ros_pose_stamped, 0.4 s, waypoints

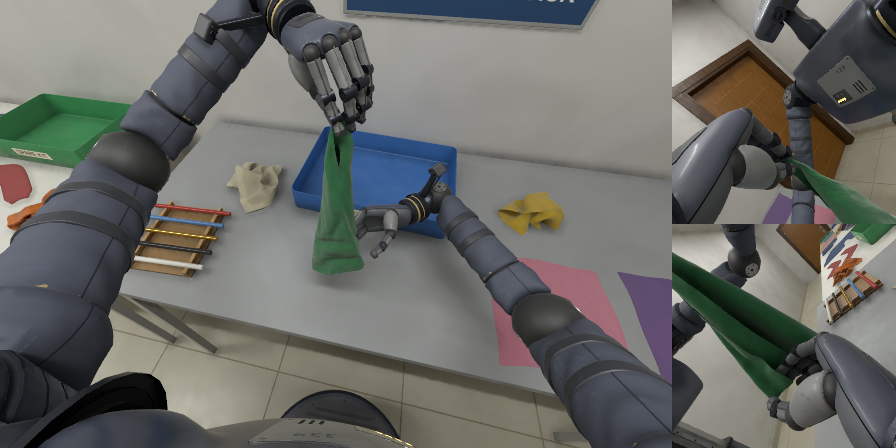R 415 9 199, -98 21 -4, 21 98 0, 28, tips 15 26 124, 21 68 125, 4 69 125, -13 69 122, -28 71 109. L 425 61 452, -38 -48 -79, 68 43 -59, 0, tips 13 -41 125, 21 -51 126, 4 -48 126, -13 -47 122, -27 -49 110. Base. Head 10 52. Camera 124 13 642, 60 11 -79, 17 -98 0
right_pose: {position: {x: 0.4154, y: 0.0087, z: 0.1991}, orientation: {x: -0.078, y: -0.716, z: -0.075, w: 0.689}}
right_gripper: {position: 0.0275}
right_thumb: {thumb_x: 0.0152, thumb_y: 0.0257, thumb_z: 0.1239}
right_index: {index_x: 0.0210, index_y: 0.0678, index_z: 0.1250}
right_middle: {middle_x: 0.0042, middle_y: 0.0687, middle_z: 0.1250}
right_ring: {ring_x: -0.0126, ring_y: 0.0690, ring_z: 0.1217}
right_little: {little_x: -0.0278, little_y: 0.0709, little_z: 0.1092}
left_pose: {position: {x: 0.4254, y: 0.0606, z: 0.4519}, orientation: {x: -0.429, y: -0.844, z: 0.315, w: 0.062}}
left_gripper: {position: 0.0000}
left_thumb: {thumb_x: 0.0135, thumb_y: -0.0407, thumb_z: 0.1249}
left_index: {index_x: 0.0206, index_y: -0.0505, index_z: 0.1256}
left_middle: {middle_x: 0.0042, middle_y: -0.0479, middle_z: 0.1256}
left_ring: {ring_x: -0.0126, ring_y: -0.0466, ring_z: 0.1218}
left_little: {little_x: -0.0272, little_y: -0.0487, little_z: 0.1095}
base: {forward: 0.0000, left: 0.0000, turn_left: 0.000}
head: {pan: 0.175, tilt: 0.909}

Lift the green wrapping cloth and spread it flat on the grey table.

right_pose: {position: {x: 0.4154, y: 0.0087, z: 0.1991}, orientation: {x: -0.079, y: -0.717, z: -0.076, w: 0.689}}
right_gripper: {position: 0.0272}
right_thumb: {thumb_x: 0.0154, thumb_y: 0.0257, thumb_z: 0.1239}
right_index: {index_x: 0.0210, index_y: 0.0682, index_z: 0.1249}
right_middle: {middle_x: 0.0042, middle_y: 0.0683, middle_z: 0.1250}
right_ring: {ring_x: -0.0125, ring_y: 0.0691, ring_z: 0.1216}
right_little: {little_x: -0.0277, little_y: 0.0711, little_z: 0.1093}
left_pose: {position: {x: 0.4253, y: 0.0606, z: 0.4518}, orientation: {x: -0.429, y: -0.844, z: 0.316, w: 0.062}}
left_thumb: {thumb_x: 0.0170, thumb_y: -0.0606, thumb_z: 0.1171}
left_index: {index_x: 0.0194, index_y: -0.0383, index_z: 0.1210}
left_middle: {middle_x: 0.0048, middle_y: -0.0436, middle_z: 0.1227}
left_ring: {ring_x: -0.0126, ring_y: -0.0472, ring_z: 0.1218}
left_little: {little_x: -0.0271, little_y: -0.0493, little_z: 0.1095}
base: {forward: 0.0001, left: 0.0000, turn_left: 0.000}
head: {pan: 0.177, tilt: 0.909}
